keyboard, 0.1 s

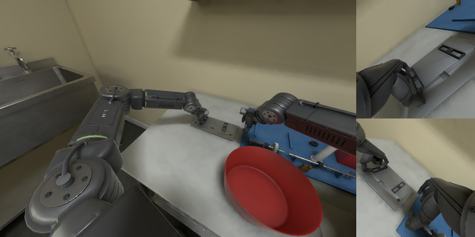R 282 378 383, -13 99 4, 33 1 95, 30, tips 13 10 91, 13 69 91, 6 37 63, -8 34 55, -18 32 50. L 142 469 514, 15 98 -11, -57 0 -82, 21, tips 14 -18 92, 13 -63 92, 5 -38 53, -9 -36 47, -19 -35 43. Base. Head 41 40. Camera 480, 0 65 76, 100 0 0

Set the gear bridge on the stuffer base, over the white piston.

R> a6 f10 w13 L> x15
